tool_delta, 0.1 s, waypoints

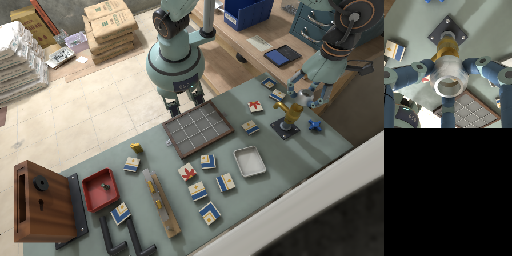R 303 455 378, -1 100 0, -73 0 -68, 40, tips 0 -27 146, 25 14 146, -25 15 146. Base. Camera 642, -7 85 53, 100 9 0

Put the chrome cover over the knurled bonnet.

R500500500500500500485t500519492i477487488m524486488 B500500500
